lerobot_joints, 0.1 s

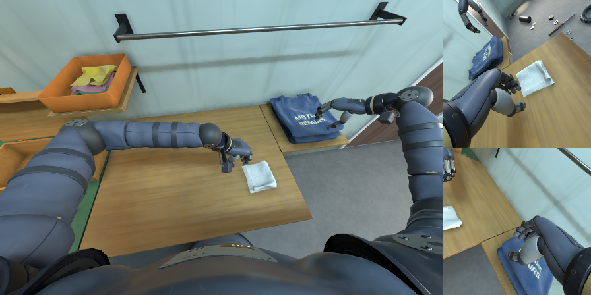R joints 22 57 3 84 -90 79 136, 536 -442 1022, 11 16 -98, 74 65 19, 37, tips 15 21 125, 21 72 126, 4 72 125, -12 73 122, -28 76 109. L joints 74 21 -96 108 61 -48 19, 412 -89 932, 0 -1 -100, -26 97 -1, 29, tips 15 -24 125, 21 -68 126, 4 -69 125, -13 -69 121, -28 -71 110. Torso joints 751. Base. Head -3 54. Camera 123 -4 1453, 58 -3 -81, -5 -100 0
{"right_j1.pos": 22.3, "right_j2.pos": 56.5, "right_j3.pos": 2.8, "right_j4.pos": 84.0, "right_j5.pos": -89.8, "right_j6.pos": 78.8, "right_j7.pos": 135.7, "right_grip.pos": 38, "right_thumb_x.pos": 14.9, "right_thumb_y.pos": 20.8, "right_thumb_z.pos": 124.5, "right_index_x.pos": 20.9, "right_index_y.pos": 72.5, "right_index_z.pos": 125.6, "right_middle_x.pos": 4.1, "right_middle_y.pos": 72.4, "right_middle_z.pos": 125.0, "right_ring_x.pos": -12.3, "right_ring_y.pos": 73.4, "right_ring_z.pos": 121.5, "right_little_x.pos": -28.0, "right_little_y.pos": 75.7, "right_little_z.pos": 109.4, "left_j1.pos": 74.4, "left_j2.pos": 21.1, "left_j3.pos": -95.9, "left_j4.pos": 108.0, "left_j5.pos": 61.4, "left_j6.pos": -47.6, "left_j7.pos": 18.6, "left_grip.pos": 30, "left_thumb_x.pos": 14.9, "left_thumb_y.pos": -24.4, "left_thumb_z.pos": 125.0, "left_index_x.pos": 20.7, "left_index_y.pos": -68.3, "left_index_z.pos": 125.7, "left_middle_x.pos": 3.7, "left_middle_y.pos": -68.7, "left_middle_z.pos": 125.3, "left_ring_x.pos": -12.7, "left_ring_y.pos": -69.0, "left_ring_z.pos": 121.5, "left_little_x.pos": -27.9, "left_little_y.pos": -71.3, "left_little_z.pos": 109.6, "t1.pos": 751.4, "forward.pos": 0.0, "left.pos": 0.0, "turn_left.pos": 0.0, "pan.pos": -2.8, "tilt.pos": 54.5}

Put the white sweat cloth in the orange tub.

{"right_j1.pos": 22.3, "right_j2.pos": 56.5, "right_j3.pos": 2.9, "right_j4.pos": 84.0, "right_j5.pos": -89.8, "right_j6.pos": 78.8, "right_j7.pos": 135.7, "right_grip.pos": 38, "right_thumb_x.pos": 15.0, "right_thumb_y.pos": 20.4, "right_thumb_z.pos": 125.3, "right_index_x.pos": 20.9, "right_index_y.pos": 71.5, "right_index_z.pos": 125.3, "right_middle_x.pos": 4.1, "right_middle_y.pos": 72.3, "right_middle_z.pos": 125.1, "right_ring_x.pos": -12.4, "right_ring_y.pos": 73.9, "right_ring_z.pos": 121.6, "right_little_x.pos": -27.9, "right_little_y.pos": 76.4, "right_little_z.pos": 109.4, "left_j1.pos": 73.9, "left_j2.pos": 13.7, "left_j3.pos": -96.3, "left_j4.pos": 100.7, "left_j5.pos": 63.5, "left_j6.pos": -48.0, "left_j7.pos": 15.5, "left_grip.pos": 30, "left_thumb_x.pos": 14.8, "left_thumb_y.pos": -24.3, "left_thumb_z.pos": 125.0, "left_index_x.pos": 20.7, "left_index_y.pos": -68.2, "left_index_z.pos": 125.7, "left_middle_x.pos": 3.7, "left_middle_y.pos": -68.6, "left_middle_z.pos": 125.3, "left_ring_x.pos": -12.7, "left_ring_y.pos": -68.9, "left_ring_z.pos": 121.5, "left_little_x.pos": -27.8, "left_little_y.pos": -71.1, "left_little_z.pos": 109.6, "t1.pos": 751.4, "forward.pos": 0.0, "left.pos": 0.0, "turn_left.pos": 0.0, "pan.pos": -2.7, "tilt.pos": 54.5}
